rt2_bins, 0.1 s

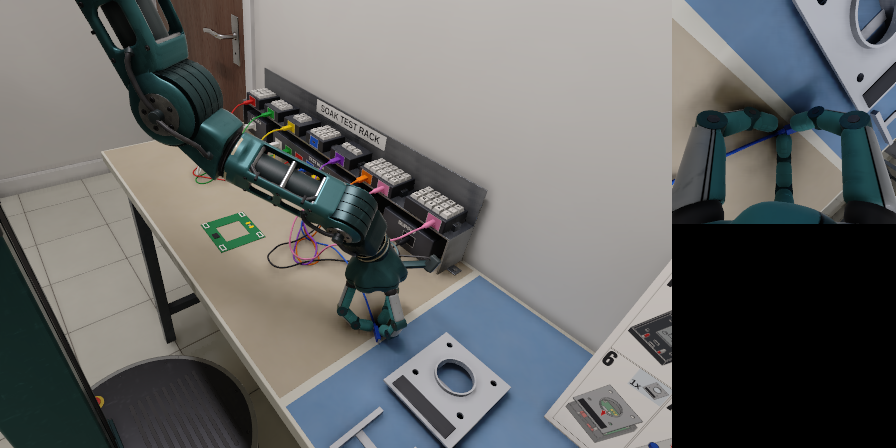R 350 -346 2, -7 -34 -94, -95 -27 17, 17, tips 0 -17 137, 15 8 137, -14 8 136. Base. Camera -30 -603 554, 56 57 -60, 76 -64 9

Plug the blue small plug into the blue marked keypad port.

0 127 129 129 128 128 123 225 128 128 128 128 128 128 128 128 128 128 128 128
